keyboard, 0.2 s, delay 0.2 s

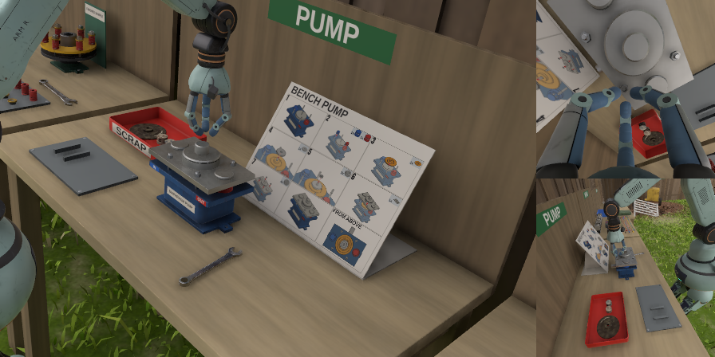R -74 582 1283, 0 100 -6, -93 3 37, 16, tips 0 -16 147, 14 8 147, -14 8 146. Base. Camera 758, 6 48 88, 99 -12 0

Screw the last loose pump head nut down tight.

> f6 w1 k1 q21 j2 x1
